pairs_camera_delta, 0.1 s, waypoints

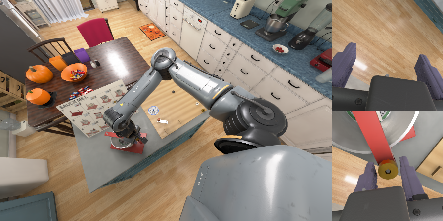R -181 169 680, 0 45 89, 32 -84 43, 38. L -369 446 235, 0 45 89, 45 -80 40, 94. Base. Head -63 63. Camera 1742, 0 -45 -89

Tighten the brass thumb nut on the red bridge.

R: position x=+0 y=+0 z=+0 rotation rx=+0.1 ry=-13.6 rz=-26.8 | L: position x=+0 y=+0 z=+0 | base forward=+0 left=+0 turn_left=+0.1 | head pan=+0.9 tilt=-0.1
